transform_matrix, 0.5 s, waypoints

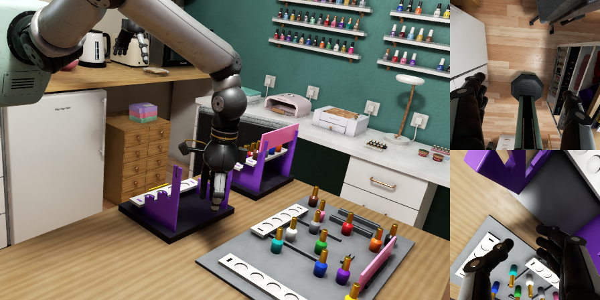R 220 -666 967, -1 1 -100, 71 70 0, 37, tips 0 -29 145, 23 27 146, 0 27 147, -23 26 147. L 585 79 1158, 0 0 -100, 0 -100 0, 126, tips 0 76 145, 23 -74 147, 0 -74 147, -23 -74 147. Base. Camera -457 -1147 1397, 77 54 -34, 61 -78 14
right matrix: -0.700 0.714 -0.007 0.220 0.714 0.700 0.008 -0.666 0.010 0.001 -1.000 0.967; gripper: 0.037; thumb: 0.000 -0.029 0.145; index: 0.023 0.027 0.146; middle: 0.000 0.027 0.147; ring: -0.023 0.026 0.147
left matrix: 1.000 0.000 -0.002 0.585 0.000 -1.000 0.002 0.079 -0.002 -0.002 -1.000 1.158; gripper: 0.126; thumb: 0.000 0.076 0.145; index: 0.023 -0.074 0.147; middle: 0.000 -0.074 0.147; ring: -0.023 -0.074 0.147
base: 0.000 0.000 0.000

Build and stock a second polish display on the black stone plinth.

right matrix: -0.217 0.976 -0.008 0.187 0.976 0.217 0.001 -0.802 0.003 -0.008 -1.000 0.957; middle: 0.000 0.026 0.147; ring: -0.023 0.027 0.147
left matrix: 1.000 0.000 -0.001 0.585 0.000 -1.000 0.001 0.079 -0.001 -0.001 -1.000 1.158
